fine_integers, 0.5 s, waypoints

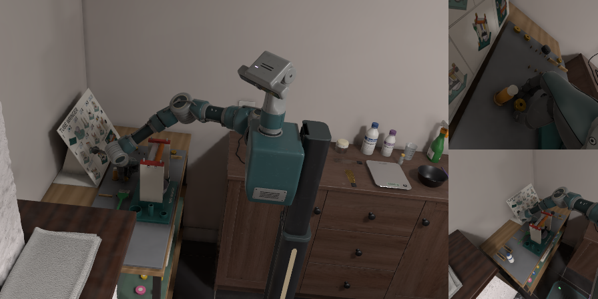R 598 -342 29, 0 0 -100, -21 -98 0, 25, tips 15 27 125, 24 67 126, 7 68 126, -9 40 66, -21 39 59. Base. Camera 209 1233 1194, -1 -85 -52, -99 -5 10
59781,-34167,2945,31201,-3362,-33,2529,1488,2708,12481,2416,6714,12569,653,6760,12562,-949,3978,6601,-2095,3945,5928,0,0,0

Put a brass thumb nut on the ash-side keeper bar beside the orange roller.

59782,-34159,2941,31202,-3360,-31,484,1575,3685,12239,2349,6039,12414,660,6197,12424,-949,4078,6501,-2162,3946,5866,3,5,5
